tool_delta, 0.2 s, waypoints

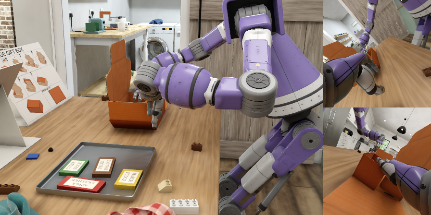R -59 461 1519, 9 87 -48, -13 -47 -87, 29, tips 55 104 74, 27 143 97, 4 153 102, -18 146 94. L -15 376 1131, -5 97 22, -12 21 -97, 46, tips 15 -16 124, 21 -77 126, 4 -78 125, -12 -78 121. Base. Camera 1248, 0 29 96, 100 -1 0

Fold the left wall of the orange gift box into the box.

R503494512500498499502t503498502i500499501r500499501 L450500508518486496501t500500500i500500500m499500500r500501500 B500500500
